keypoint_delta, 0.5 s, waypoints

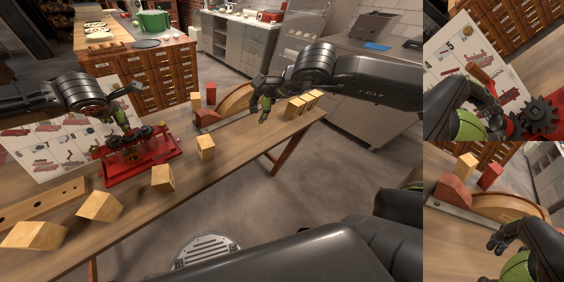R 161 311 391, 0 100 0, -24 0 97, 38, tips 15 20 125, 24 73 125, 7 73 125, -10 40 66, -22 39 59. L -304 343 364, 0 100 5, 54 4 -84, 15, tips 14 -30 124, 24 -60 125, 6 -59 125, -10 -43 56, -22 -42 51. Base. Camera 1318, 0 75 66, 100 0 0

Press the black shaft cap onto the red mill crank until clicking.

R500500501500500495498500504t500500499i500500500m500499500r500500500l500500500 L501494501491500511507501486t501492498i499504499m500505499r500500499l500500500
